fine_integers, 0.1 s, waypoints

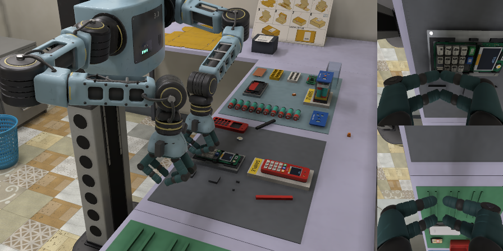R 372 -418 927, 0 -12 -99, 100 0 0, 7, tips 19 -12 110, 19 12 109, -19 12 109, -19 -12 109. L 338 -135 833, 0 -12 -99, 100 0 0, 0, tips 19 7 109, 19 -8 109, -19 -6 108, -19 6 108. Base. Camera 713 -1099 1492, -34 81 -48, 92 39 0
37185,-41846,92713,21571,21615,-1385,747,1861,-1201,10953,1857,1167,10915,-1857,1164,10860,-1857,-1209,10917,33845,-13461,83294,21589,21525,-1322,0,1857,733,10917,1857,-813,10924,-1857,-648,10835,-1857,624,10841,0,0,0

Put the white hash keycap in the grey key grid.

37190,-41877,92712,21450,21691,-1389,786,1860,-1280,10928,1857,1176,10908,-1857,1112,10842,-1857,-1164,10904,33952,-13199,82694,21606,21496,-1312,0,1857,568,10873,1857,-560,10739,-1857,-498,10719,-1857,467,10725,39,21,-1
